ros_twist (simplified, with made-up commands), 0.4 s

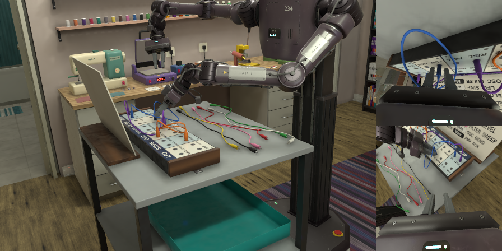R 452 -428 210, 32 45 -83, 70 -70 -12, 22. L 618 -212 71, 54 -44 -72, 63 77 -1, 23. Base. Camera 1323 942 491, -56 -76 -33, -79 61 -6

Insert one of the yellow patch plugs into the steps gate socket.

right_twist: {linear: {x: 0.000, y: 0.000, z: 0.000}, angular: {x: 0.00, y: 0.00, z: 0.00}}
right_gripper: {position: 0.022}
left_twist: {linear: {x: -0.017, y: 0.017, z: 0.029}, angular: {x: -0.02, y: 0.00, z: 0.00}}
left_gripper: {position: 0.023}
cmd_vel: {linear: {x: 0.000, y: 0.000}, angular: {z: 0.000}}
